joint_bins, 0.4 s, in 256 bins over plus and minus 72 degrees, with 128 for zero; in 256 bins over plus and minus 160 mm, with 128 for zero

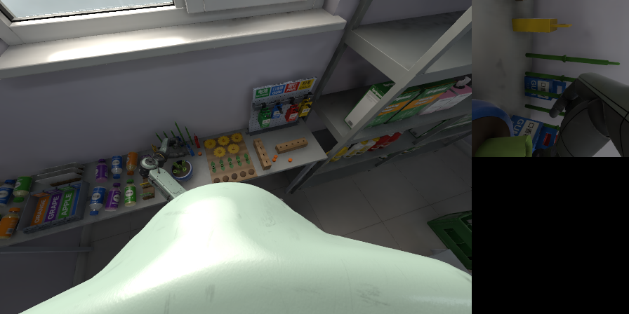R joints -41 16 82 -56 -69 2, 639 225 909, 37 -72 -59, 89 46 0, 38, tips 19 16 149, 19 95 150, 8 52 90, -14 49 80. Torso joints 716. Base. Camera 96 -9 1679, 50 -7 -87, -14 -99 0

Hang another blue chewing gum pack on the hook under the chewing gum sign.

133 127 124 128 135 129 85 128 128 128 128 128 128 128 128 128 128 128 128 128 128 128 128
